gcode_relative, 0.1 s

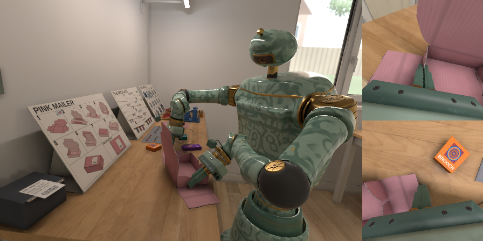R 478 -190 29, 18 -2 -98, 2 -100 2, 0. L 469 83 17, 80 2 -61, 3 -100 1, 1. Base. Camera 684 625 377, -29 -93 -24, -96 29 5

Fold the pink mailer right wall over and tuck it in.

T1 G91 G1 X-0.2 Y5.6 Z6.2 A0.0 B0.0 C0.0 S5.0
T2 G91 G1 X0.0 Y0.0 Z0.0 A0.0 B0.0 C0.0 S0.0
